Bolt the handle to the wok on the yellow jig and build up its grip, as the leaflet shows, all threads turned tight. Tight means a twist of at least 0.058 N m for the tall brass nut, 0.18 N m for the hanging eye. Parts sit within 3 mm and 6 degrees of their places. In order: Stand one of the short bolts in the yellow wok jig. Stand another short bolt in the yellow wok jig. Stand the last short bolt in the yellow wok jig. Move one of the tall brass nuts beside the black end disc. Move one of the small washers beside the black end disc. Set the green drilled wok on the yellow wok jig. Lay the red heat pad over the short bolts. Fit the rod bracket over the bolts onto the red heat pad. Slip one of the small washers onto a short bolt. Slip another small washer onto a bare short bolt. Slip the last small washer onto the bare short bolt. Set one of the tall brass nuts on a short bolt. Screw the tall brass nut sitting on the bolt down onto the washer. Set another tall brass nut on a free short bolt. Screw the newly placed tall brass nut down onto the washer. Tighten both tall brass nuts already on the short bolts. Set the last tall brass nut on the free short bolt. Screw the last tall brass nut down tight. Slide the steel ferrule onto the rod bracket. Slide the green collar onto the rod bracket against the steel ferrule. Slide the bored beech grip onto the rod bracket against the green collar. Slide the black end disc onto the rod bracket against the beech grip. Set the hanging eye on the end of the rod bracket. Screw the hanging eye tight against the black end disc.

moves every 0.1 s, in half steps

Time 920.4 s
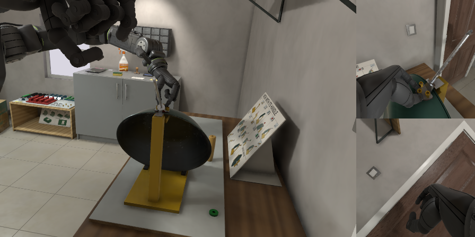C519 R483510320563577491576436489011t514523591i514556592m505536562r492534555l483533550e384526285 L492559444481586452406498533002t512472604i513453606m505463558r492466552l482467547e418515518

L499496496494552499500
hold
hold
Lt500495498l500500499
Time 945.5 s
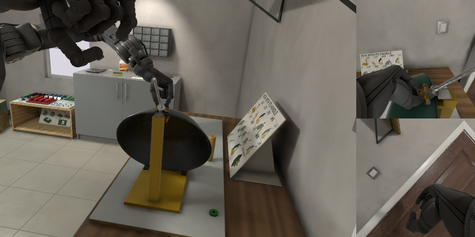C519 R483510320563577491576436489011t514523591i514556592m505536562r492534555l483533550e385526285 L491558444512585448403500477006t510476605i513451606m505463562r492466555l482467550e415511519

L503504498501560502500i501504498m500500497r500500498l500500498
L507500500500582500500t503492498i501506498r500500497
L507498500499590498500m500500497l501500498
L509496499498594497500m500500497r500500498l501500498
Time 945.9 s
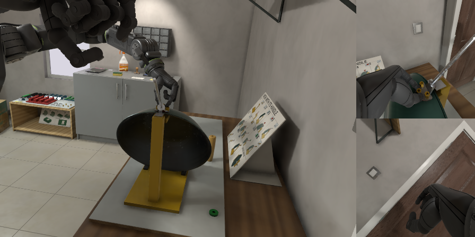C519 R483510320563577491576436489011t514523591i514556592m505536562r492534555l483533550e384526285 L492559444487586450402498522001t513472604i514453605m506463559r492466552l482467548e416513519

L505496497496592498500t500496499r500499498
L502494496495566496500m500500498e539528472
L498494497495536496500l500499499
L496496498i501503499
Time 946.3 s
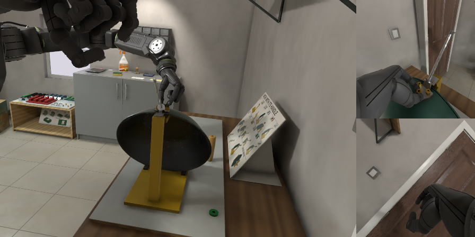C519 R484510320563577491576436489011t514523591i514556592m505536562r492534555l483533550e384526285 L492559443471585456416500555001t513472604i514453605m506463557r492465551l482467546e422518515

hold
hold
Lt500496499
hold
Lt500498500i500502500
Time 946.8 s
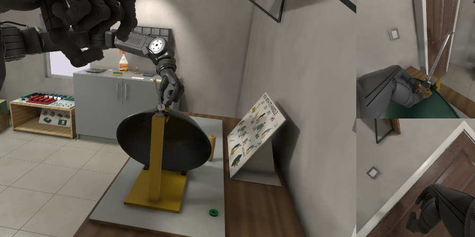C519 R483510320563577491576436489011t514523591i514556592m505536562r492534555l483533550e384526285 L492559443471585456416500555001t513472604i514452605m506463557r492465551l482466546e422518515

L496496501500498500500t500499500i500499500
L497496502500496500500t500501500
L497496502500494500500t500502500i500498500
L497496502501480502500
